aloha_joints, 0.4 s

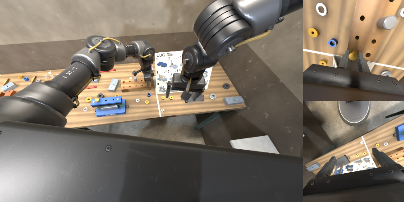R joints 121 11 -113 131 -58 13 -152, 375 -96 298, 0 0 -100, 0 100 0, 110. L joints 81 2 -110 50 -66 7 65, 618 95 67, 1 -3 -100, 97 24 0, 26. Torso joints 873. Base. Camera 115 8 700, 48 6 -88, 12 -99 0
[1.406, 0.027, -1.924, 0.868, -1.160, 0.113, 1.131, 0.24, 2.116, 0.196, -1.965, 2.290, -1.017, 0.230, -2.661, 1.00, 0.873, 0.000, 0.000, 0.000]

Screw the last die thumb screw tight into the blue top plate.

[1.499, 0.135, -1.850, 1.112, -1.247, 0.074, 1.237, 0.00, 2.118, 0.194, -1.963, 2.290, -1.017, 0.233, -2.658, 1.00, 0.872, 0.000, 0.000, 0.000]
